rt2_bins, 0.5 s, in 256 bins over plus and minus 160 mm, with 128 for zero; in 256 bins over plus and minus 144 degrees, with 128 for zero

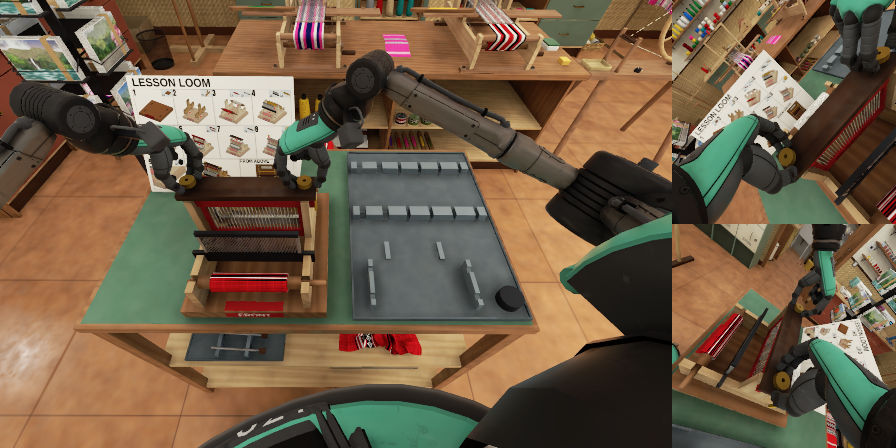R 479 -116 1041, 1 -2 -100, 44 90 -1, 30, tips 14 25 124, 24 70 126, 6 69 126, -9 40 61, -21 39 55. L 556 90 1041, -1 1 -100, -81 59 1, 27, tips 16 -25 123, 24 -68 125, 6 -67 125, -10 -40 61, -22 -40 56. Base. Head -20 51. Camera 80 -27 1428, 58 -22 -79, -35 -94 1

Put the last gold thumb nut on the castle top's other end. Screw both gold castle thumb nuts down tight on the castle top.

0 129 126 128 128 129 179 232 128 132 128 128 124 128 128 123 128 128 128 130 128 128 130 127 127 128 128 128 180 198 128 126 128 128 131 128 128 130 128 128 128 132 128 129 131 128 128 128 128 128
